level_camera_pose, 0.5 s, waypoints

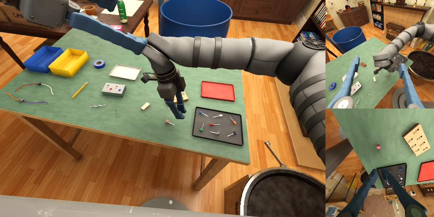R 67 480 338, 32 93 -16, 31 6 95, 14. L -79 152 331, 64 56 52, 49 22 -84, 124. Camera 578, 0 80 60, 100 0 0
R517620335532593484531506595014 L480538333564556552549522416124

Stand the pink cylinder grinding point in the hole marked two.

R509632337547587482536500593014
